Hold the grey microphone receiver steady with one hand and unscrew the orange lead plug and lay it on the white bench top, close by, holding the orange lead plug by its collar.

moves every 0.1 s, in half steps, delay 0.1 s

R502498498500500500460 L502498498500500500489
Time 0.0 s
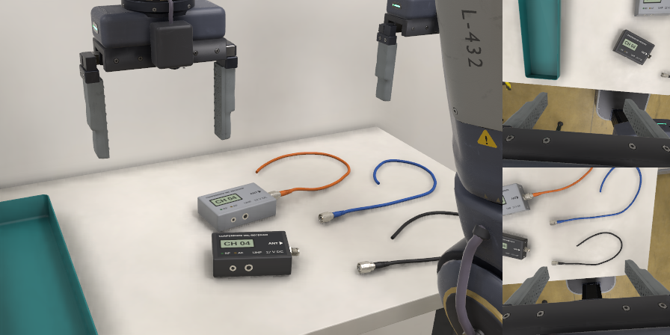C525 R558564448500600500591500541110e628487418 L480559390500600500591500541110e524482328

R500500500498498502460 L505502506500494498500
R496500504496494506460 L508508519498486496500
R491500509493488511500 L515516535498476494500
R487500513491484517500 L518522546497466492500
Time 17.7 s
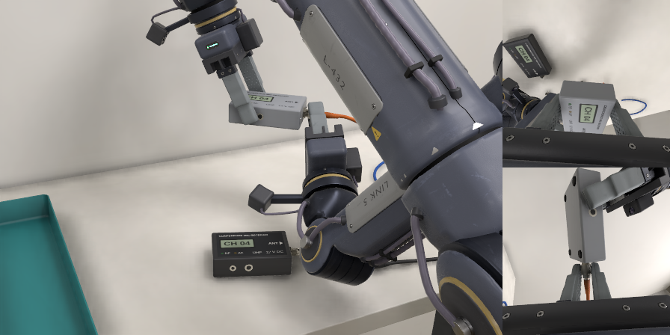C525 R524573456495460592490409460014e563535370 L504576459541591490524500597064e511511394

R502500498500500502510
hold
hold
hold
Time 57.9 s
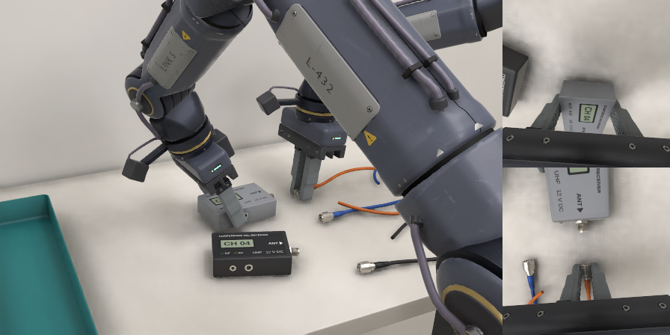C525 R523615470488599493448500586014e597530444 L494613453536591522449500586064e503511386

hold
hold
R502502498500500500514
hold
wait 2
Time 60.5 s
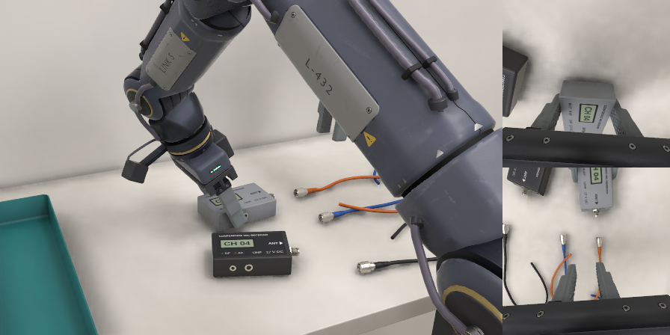C525 R532588467489599493448500586028e609512440 L494613453537590522449500586064e503511386

L502504498500500502518
hold
hold
hold
L502498500
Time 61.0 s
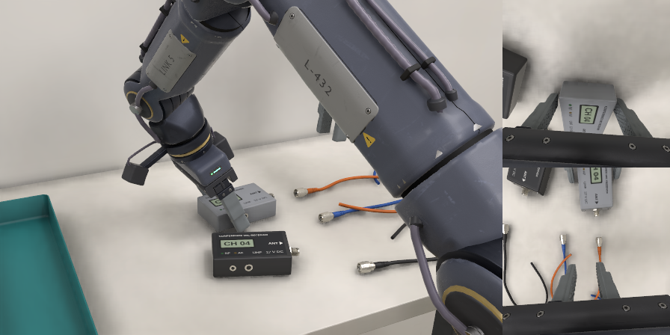C525 R532588467489599493448500586028e609512440 L494614453537590522449500586082e503511386

hold
L502492498
L500474496
L500452494
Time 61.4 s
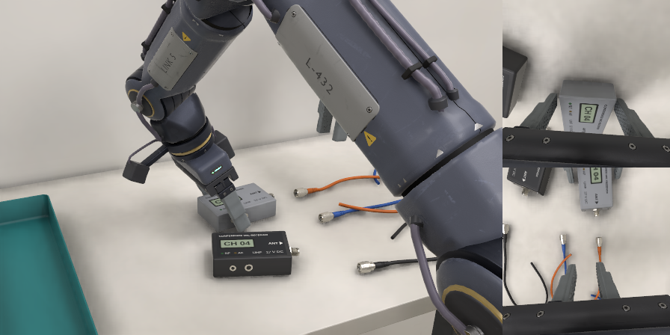C525 R532588467489599493448500586028e609512440 L494613453536591522449499586082e503511386

L499426488
L496408476
L491404461
L488414453
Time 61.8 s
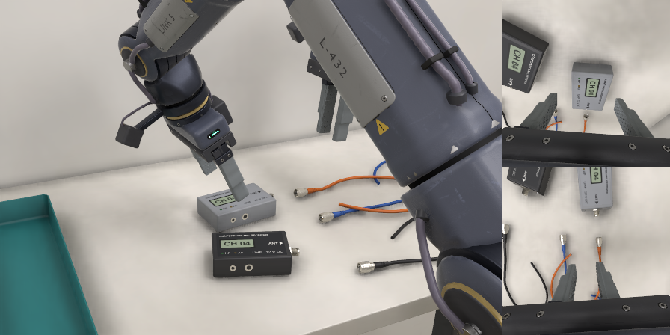C525 R532588467489599493448500586028e609512440 L493597449536591522449499586082e506503380

L489440459
L494466471
L499488486498500500500
hold
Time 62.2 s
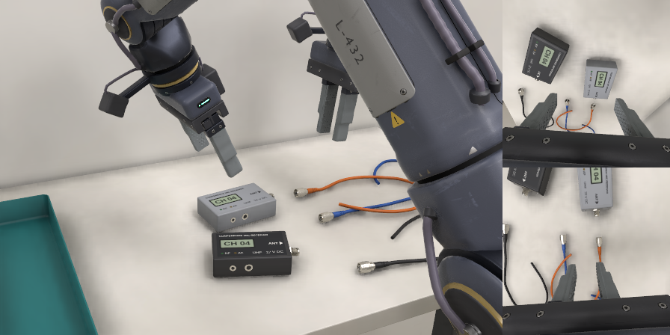C525 R532588467489599493448500586028e609512440 L491586442536591522449499586082e508496371

L502498500
hold
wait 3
L504500500
hold
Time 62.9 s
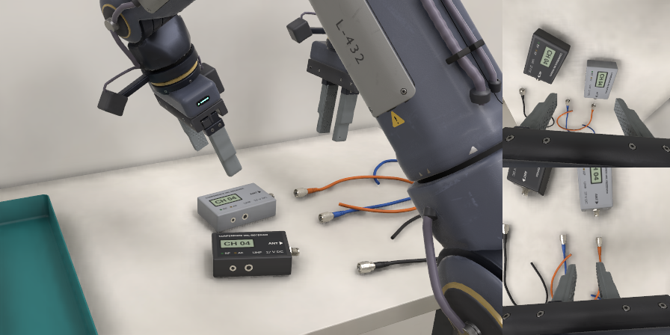C525 R532588467489599493448500586028e609512440 L491586442536591522449500586082e508496371

hold
hold
hold
hold
